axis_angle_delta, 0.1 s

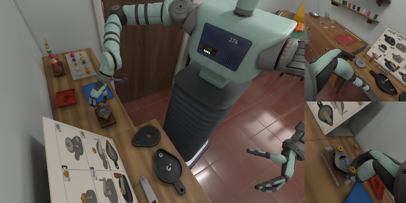R 512 -262 59, -1 -1 -100, 100 7 -1, 24, tips 13 21 104, 20 57 105, 5 58 105. L 339 322 154, 54 -71 -45, -72 -67 19, 81, tips 13 10 103, 18 -89 104, 3 -89 105. Base. Camera 682 184 601, -50 -42 -76, -71 70 8

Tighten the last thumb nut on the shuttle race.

right position: 0.1 0.0 0.0; rotation: 0.02 0.00 1.00 24.6; gripper: 2.5; thumb: 0.0 0.0 0.0; index: 0.0 0.1 0.0; middle: 0.0 0.1 0.0
left position: 0.0 0.0 0.0; rotation: -0.01 0.96 0.28 0.1
base: 0.0 0.0 0.0
